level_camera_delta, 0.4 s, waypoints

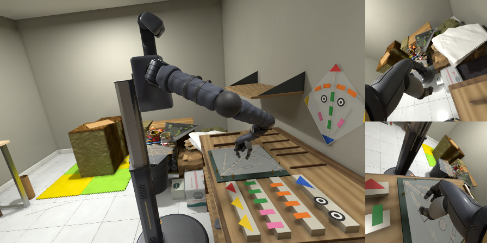R 262 462 858, -3 100 -2, -78 -1 62, 13, tips 15 27 124, 16 67 125, 6 44 74, -10 40 66, -21 39 59. L 102 284 1527, 0 100 0, 19 0 -98, 33, tips 15 -23 125, 24 -71 126, 6 -71 125, -10 -40 66, -21 -39 59. Base. Camera 1427, -3 27 96, 99 11 0

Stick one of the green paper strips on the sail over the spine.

R488517454481472487502t500498500i500502500m500500500r500500500l500500500 L500500500500500500501t500500500i500500500m500500500r500500500l500500500 B500500500
